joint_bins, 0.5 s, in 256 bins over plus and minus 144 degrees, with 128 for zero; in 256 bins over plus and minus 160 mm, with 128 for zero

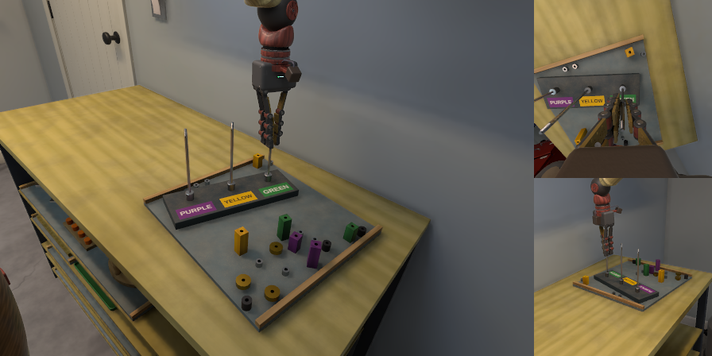R joints 15 44 19 63 -6 56 -72, 733 -215 154, -4 -8 -100, 87 -50 0, 12. Torso joints 323. Base. Camera 107 -547 496, 74 40 -54, 51 -85 8

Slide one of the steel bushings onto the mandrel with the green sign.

125 134 129 124 120 128 136 17 128 128 128 128
